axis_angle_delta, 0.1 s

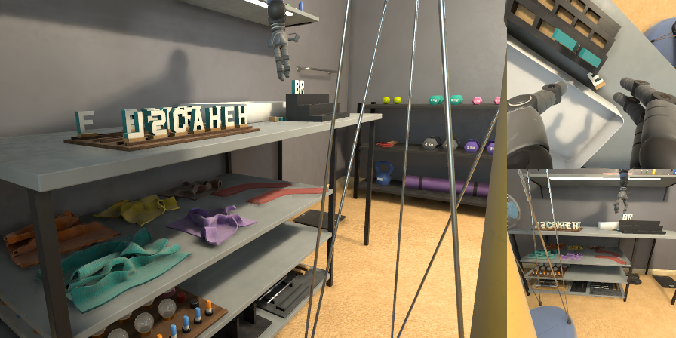R 757 -558 995, -12 -1 -99, -62 78 6, 87, tips 0 -54 177, 15 60 178, -15 52 178. Base. Camera -118 645 906, 64 -74 -21, -76 -65 -2

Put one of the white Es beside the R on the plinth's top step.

position: 0.4 2.1 -4.3; rotation: -0.05 0.07 -1.00 19.5; gripper: 8.8; thumb: 0.0 0.0 0.0; index: 0.0 0.0 0.0; middle: 0.0 0.0 0.0
base: 0.0 0.0 0.0
